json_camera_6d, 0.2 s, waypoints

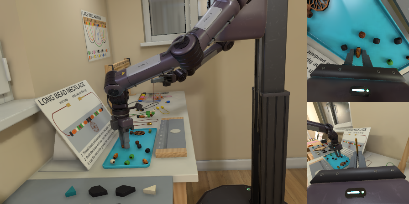R 2 -117 1335, -77 22 -60, -64 -13 76, 4. L -117 175 991, 9 97 24, 53 16 -83, 24. Base. Camera 417, -8 -97 -24
{"right": {"position": [0.002, -0.117, 1.335], "rotation": [-0.089, -0.968, -0.236, -0.636, -0.127, 0.761], "gripper": 0.004}, "left": {"position": [-0.117, 0.175, 0.991], "rotation": [0.841, -0.204, 0.502, 0.534, 0.157, -0.831], "gripper": 0.024}, "base": [0.000, 0.000, 0.000]}

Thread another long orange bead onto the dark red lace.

{"right": {"position": [0.002, -0.117, 1.335], "rotation": [-0.088, -0.968, -0.237, -0.637, -0.128, 0.760], "gripper": 0.000}, "left": {"position": [-0.116, 0.177, 0.992], "rotation": [0.841, -0.198, 0.503, 0.534, 0.161, -0.830], "gripper": 0.008}, "base": [0.000, 0.000, 0.000]}
